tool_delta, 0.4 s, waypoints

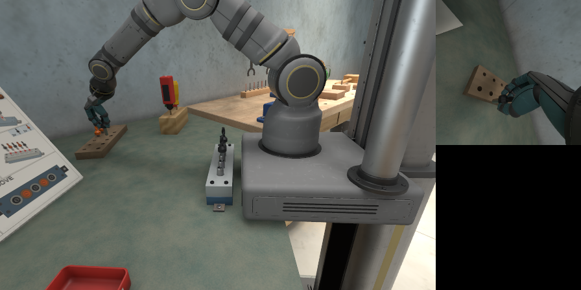R -384 205 685, 9 97 24, -93 -1 37, 15, tips 12 25 104, 20 52 105, 5 52 105. Base. Camera 1167, -2 39 92, 100 4 0

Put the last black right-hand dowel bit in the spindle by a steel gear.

R526368481509500534486t500506499i500497499m500496499 B500500500
